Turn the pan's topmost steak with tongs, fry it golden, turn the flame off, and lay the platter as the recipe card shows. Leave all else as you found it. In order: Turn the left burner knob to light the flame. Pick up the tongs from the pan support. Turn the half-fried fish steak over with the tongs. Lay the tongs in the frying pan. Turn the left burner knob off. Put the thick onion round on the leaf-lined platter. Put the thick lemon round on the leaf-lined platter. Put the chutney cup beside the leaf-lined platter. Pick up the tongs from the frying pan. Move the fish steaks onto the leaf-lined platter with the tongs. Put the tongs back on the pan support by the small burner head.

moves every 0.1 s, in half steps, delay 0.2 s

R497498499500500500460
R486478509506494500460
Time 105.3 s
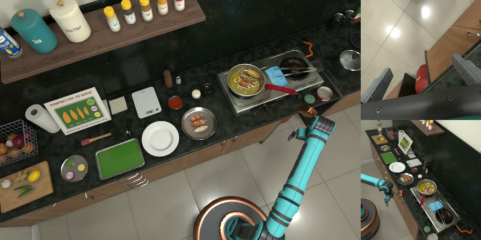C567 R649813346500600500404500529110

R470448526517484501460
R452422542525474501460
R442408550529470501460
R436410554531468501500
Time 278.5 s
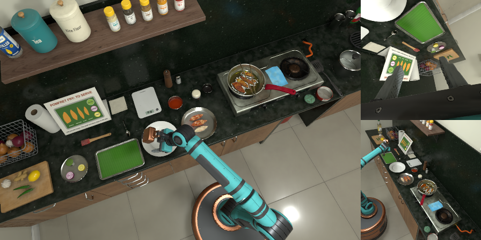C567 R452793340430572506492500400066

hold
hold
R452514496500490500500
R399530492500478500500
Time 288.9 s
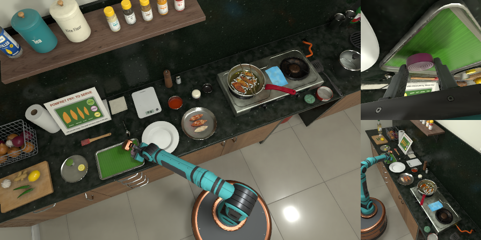C567 R407868351437574522468500405048

hold
hold
R503496497500500500510
hold
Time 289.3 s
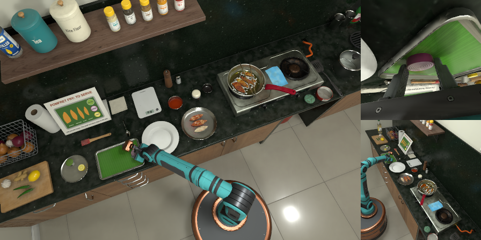C567 R407872351436574522468500405048

hold
hold
R502492499
R500464500
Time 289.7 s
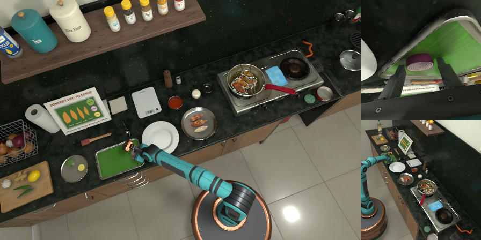C567 R407871351437574522468500405058

R497432499500500500503
R487398492
R474382486499498498500
R455368480499496496500
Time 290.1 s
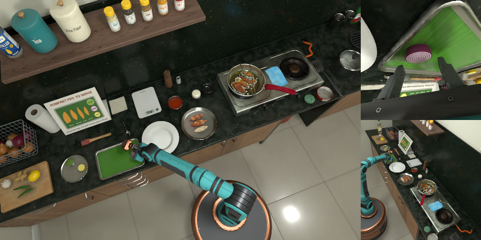C567 R406865351437574522468500405061

R441362476498494494500
R427366470498494494500
R415378465498494494500
R401400458498494494500
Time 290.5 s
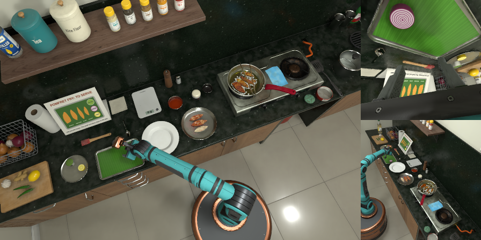C567 R399844348438576520470500405061

R388424455498492492500
R374450450498492492500
R366474445498490492500
R364502444498490492500
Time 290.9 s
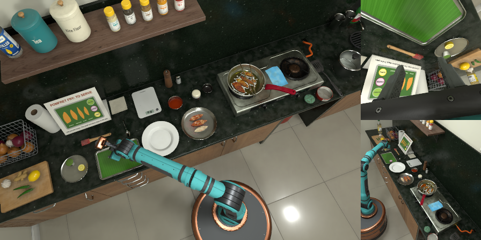C567 R382828341441579516473500404061

R368528446498490492500
R379558449498492492500
R387582454498492492500
R396602457499492494500
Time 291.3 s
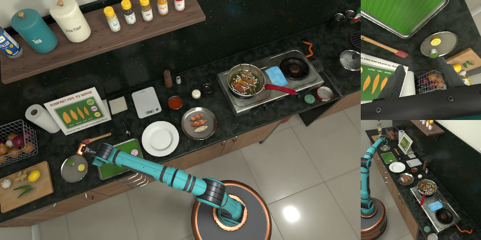C567 R359829332445582512478500402061

R406608460499492494500
R435580472
R467542484
hold
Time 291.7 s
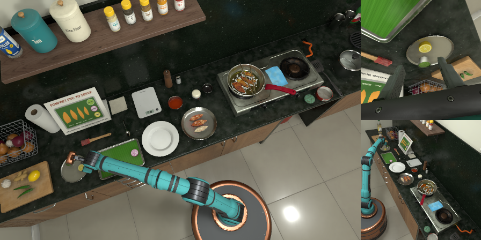C567 R342846326448585510483500402061

hold
hold
hold
hold
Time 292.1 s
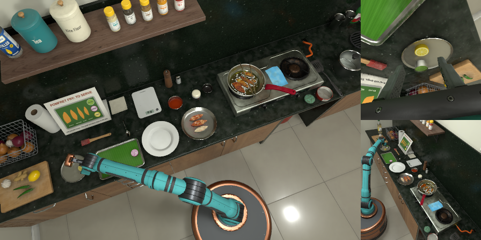C567 R339850324448585509483500401061

R466522506500506500500
R433550511500510500500
R409574514498514500500
R415578515500512500500
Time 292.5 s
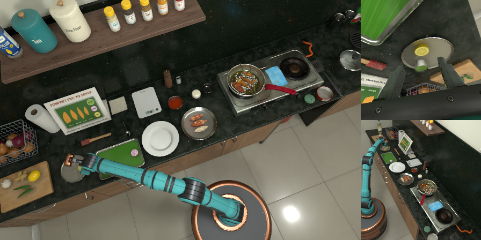C567 R337851325448585510482500402061

R441564509500510502500
R464556504
R480552503
R490546501
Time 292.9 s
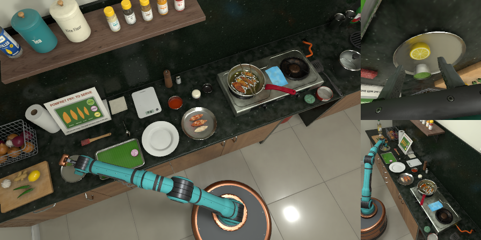C567 R323864327449585513475500403061

R496532499
hold
hold
hold
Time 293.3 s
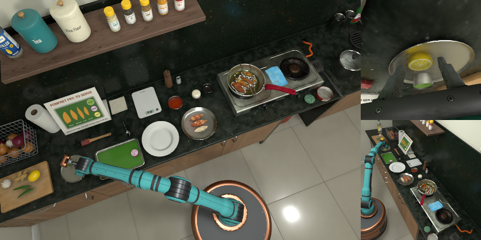C567 R321872328449585513475500403061

R502496499500500500497
hold
R502496499500500500497
hold
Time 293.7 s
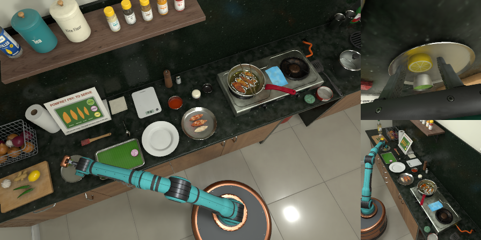C567 R321872327449585513475500403058

R502496499500500500497
hold
R502496499500500500497
hold
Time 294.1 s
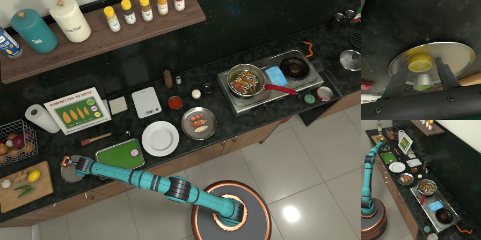C567 R321872328449585513475500403052

R503496497500500500497
hold
R503496497500500500497
R502496499
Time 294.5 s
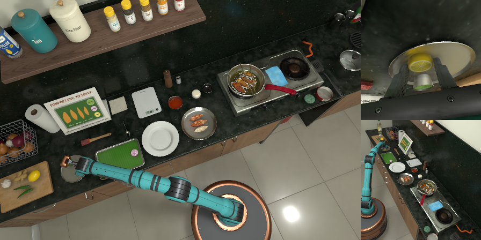C567 R321872328449585513475500403046

R502496499500500500497
hold
hold
hold
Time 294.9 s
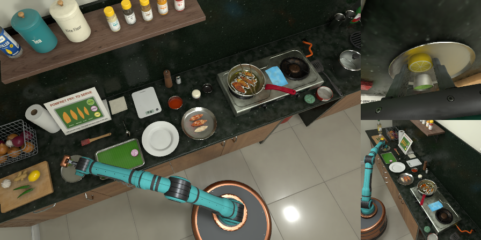C567 R321872328449585513475500403042

R502468499
R504436499
R512402499
R525384500501502502500
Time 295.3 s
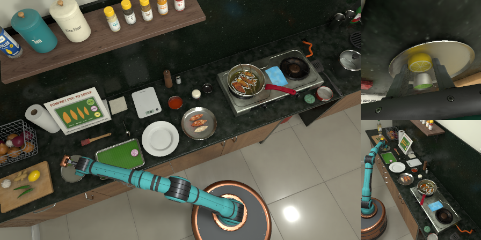C567 R321870328449585513475500403042

R539366500
R550352501500504500500
R561348502500506500500
R567352502500506500500
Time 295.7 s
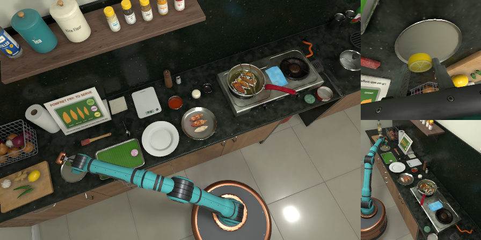C567 R325851328449585514474500403042

R580366504500506500500
R593384504500508500500
R611408506500510500500
R624428507500510500500
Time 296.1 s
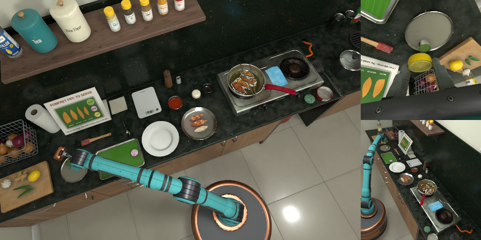C567 R336828328449585515471500404042

R640454508500512500500
R651472509500512500500
R663486509502514499500
R666494508502514499500
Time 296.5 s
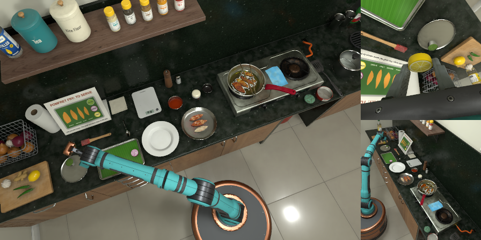C567 R356817330450585518465499406042

R665506508502514499500
R658518508500512500500
R647540510499512498500
R634560507499510498500
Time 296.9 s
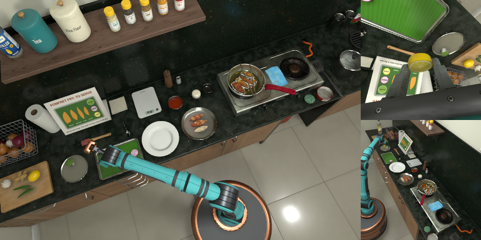C567 R383817332451584523458500409042

R619588506501510497500
R607610506502510499500
R596628505500508500500
R587628504500508500500
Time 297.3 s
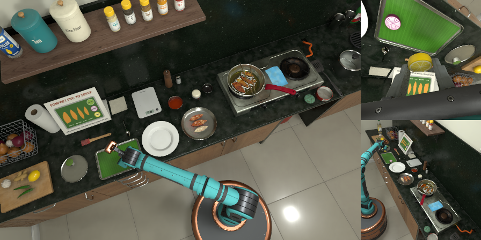C567 R405828333453585525452500412042

R562594504
R535548500
hold
hold
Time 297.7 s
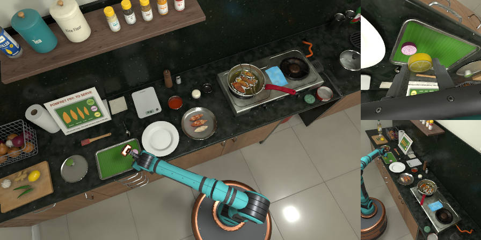C567 R418847334454584527449499414042

hold
R486538508
R473580516499500498500
R462610523
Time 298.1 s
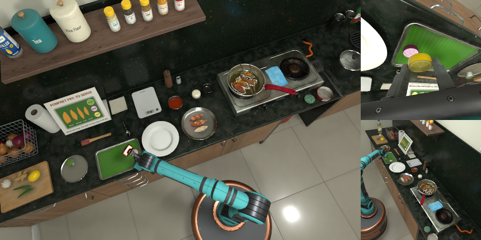C567 R419848334454584527449500414042

R466606521
R479584512
R491562505
R498536501
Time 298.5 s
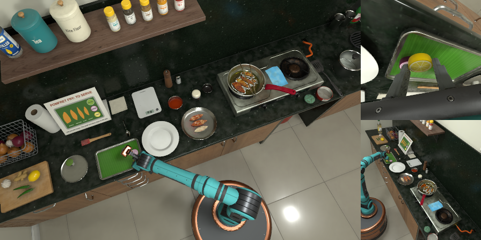C567 R413865338455585527449500414042

hold
R502502499
hold
hold
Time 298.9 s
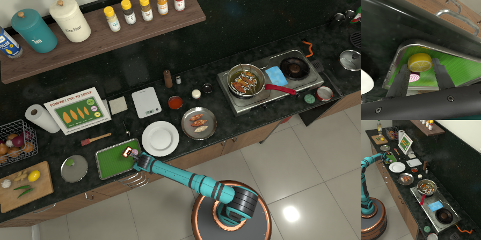C567 R412872338455585527449500414042

hold
R503498498500498500510
hold
hold
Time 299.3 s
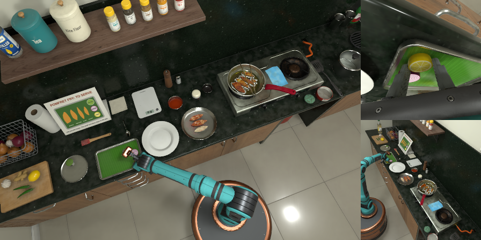C567 R412872338455585527449500414042

R502496499
R502490499
R500460500
R496424498502500499516
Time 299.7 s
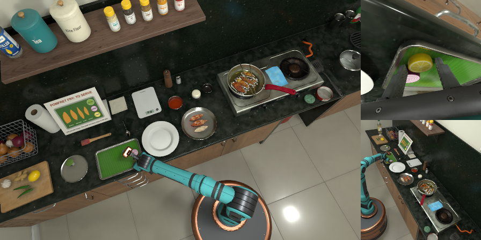C567 R412872338455585526449500414052

R484386496
R466364494
R449350493
R435346492500498500500
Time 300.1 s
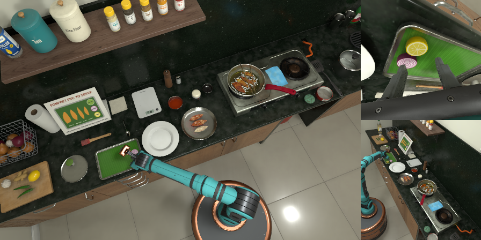C567 R410860338455585527449501414052

R421354488
R406370486499496503500
R387398485
R370422482501496502500
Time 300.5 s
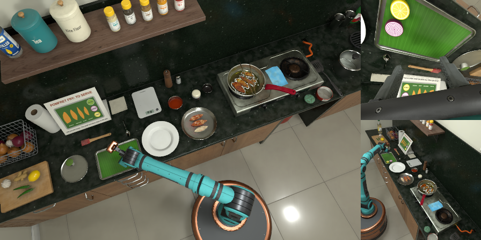C567 R399835337455585527450501413068

R352452483501496502500
R338474481501494502500
R328490479501494502500
R324500478500494500500
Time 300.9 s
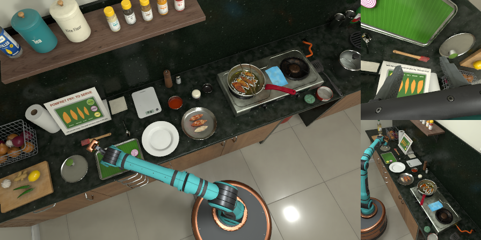C567 R377823334454585526452500412068

R328512478501494502500
R334528481
R349556481501496502500
R362584484501496502500
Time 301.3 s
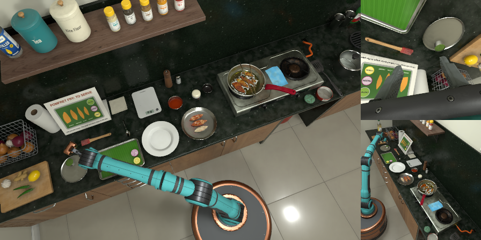C567 R348823331454585524455501411068

R377614486
R393622486499496503500
R429592490
R463548493
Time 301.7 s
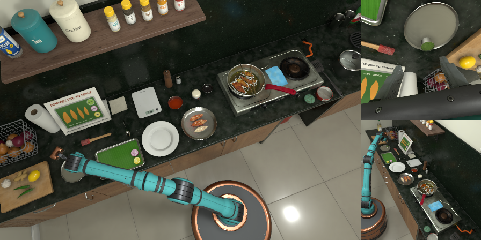C567 R325837329453585524456501410068

hold
hold
hold
hold
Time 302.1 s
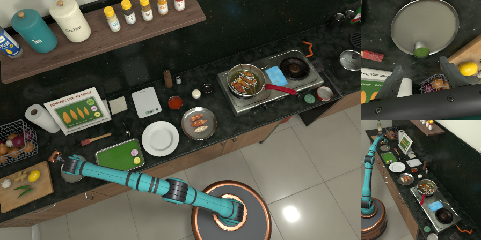C567 R319846328452585523457500410068

R502498499
R496502502500498500500
R470524516500494500500
R437548532500490500500
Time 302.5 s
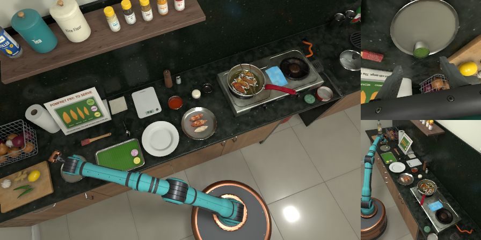C567 R318847328452585523457500410068

R420568541500488500500
R422572541500488500500
R445564529501492502500
R466556518
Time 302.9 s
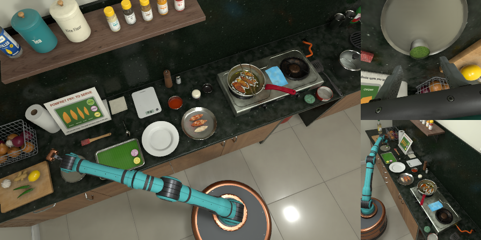C567 R308855333452585520462500407068

R481552507501498502500
R491546504
R496532501
R500516500
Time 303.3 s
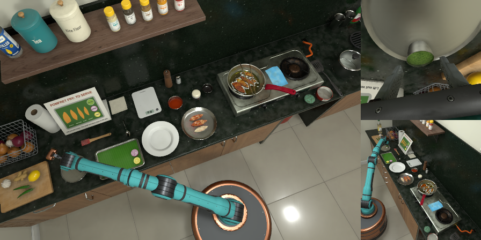C567 R302865336451585519465500406068

hold
hold
R501496497500500500497
hold
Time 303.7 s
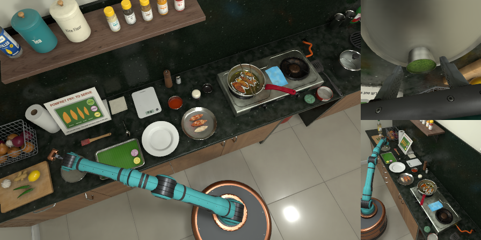C567 R302869336450585519465500406068

R502496499500500500497
hold
R504496499500500500497
hold
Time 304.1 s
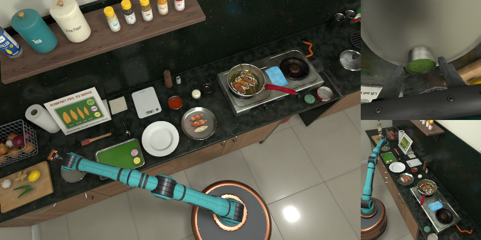C567 R301869336451585519465500406062

R503496497500500500497
hold
R502496499501500502497
hold
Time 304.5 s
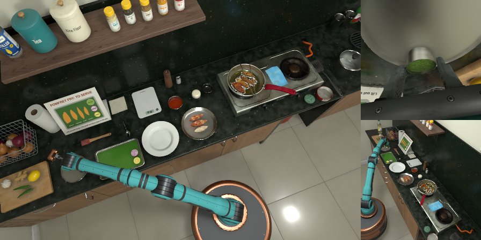C567 R302869336451585518465500406056

R502496499500500500497
hold
R502496499500500500497
hold
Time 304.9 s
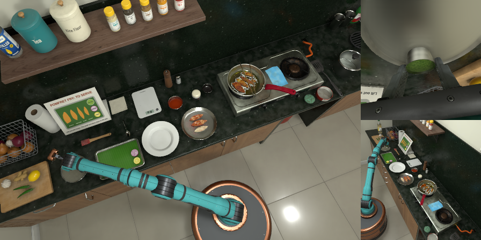C567 R301869336450585519465500406051

hold
hold
R504466499
R506432498
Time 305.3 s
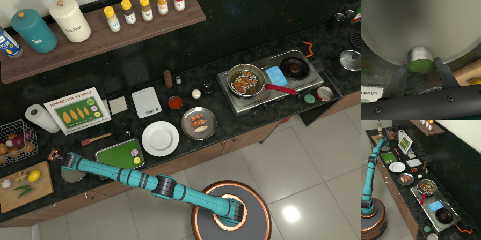C567 R301869336450585519465500406050

R515396501
R527376503500502500500
R541360508
R555348509500504500500
